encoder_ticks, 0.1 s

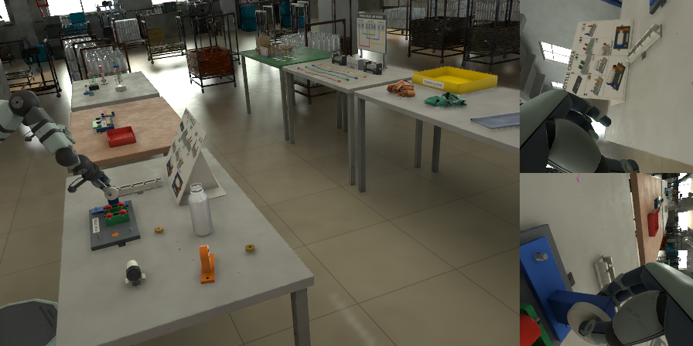R joints 132 18 -41 107 -63 -5 -104, 480 -352 95, 44 -16 -88, 29 96 -3, 24, tips 14 21 106, 17 58 106, 3 57 107, -8 34 56. L joints 126 59 50 121 19 7 -100, 524 156 173, 47 -5 -88, -43 86 -28, 30, tips 13 -10 105, 13 -68 105, 5 -36 62, -8 -34 55. Torso joints 666. Base. Camera -47 -1965 794, 57 72 -40, 75 -65 -10
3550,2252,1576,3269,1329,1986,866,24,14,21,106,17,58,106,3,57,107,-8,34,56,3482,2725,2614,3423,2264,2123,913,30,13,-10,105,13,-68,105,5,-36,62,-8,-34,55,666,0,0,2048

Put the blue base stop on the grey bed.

3549,2253,1576,3266,1330,1985,867,22,15,21,106,17,58,106,3,57,107,-8,33,55,3482,2724,2614,3423,2265,2123,913,30,13,-10,105,13,-68,105,5,-37,61,-8,-34,55,666,0,0,2048
